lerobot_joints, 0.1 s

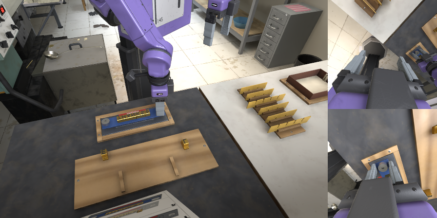R joints 160 27 -7 131 -35 -38 -14, 374 -323 38, -1 1 -100, 73 -69 -1, 36. L joints 130 3 73 85 102 98 -137, 416 -82 231, 0 0 -100, 0 -100 0, 94. Torso joints 691. Base. Camera 720 -665 526, -48 51 -71, 73 68 -1
{"right_j1.pos": 160.0, "right_j2.pos": 27.3, "right_j3.pos": -7.3, "right_j4.pos": 130.5, "right_j5.pos": -34.8, "right_j6.pos": -38.1, "right_j7.pos": -14.4, "right_grip.pos": 39, "left_j1.pos": 130.1, "left_j2.pos": 2.7, "left_j3.pos": 72.9, "left_j4.pos": 85.3, "left_j5.pos": 101.6, "left_j6.pos": 98.1, "left_j7.pos": -136.6, "left_grip.pos": 100, "t1.pos": 691.4, "forward.pos": 0.0, "left.pos": 0.0, "turn_left.pos": 0.0}

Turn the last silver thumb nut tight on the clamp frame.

{"right_j1.pos": 161.4, "right_j2.pos": 37.7, "right_j3.pos": -4.9, "right_j4.pos": 130.6, "right_j5.pos": -46.5, "right_j6.pos": -46.3, "right_j7.pos": -41.2, "right_grip.pos": 39, "left_j1.pos": 130.1, "left_j2.pos": 2.7, "left_j3.pos": 72.9, "left_j4.pos": 85.3, "left_j5.pos": 101.6, "left_j6.pos": 98.1, "left_j7.pos": -136.6, "left_grip.pos": 100, "t1.pos": 691.5, "forward.pos": 0.1, "left.pos": 0.0, "turn_left.pos": 0.0}
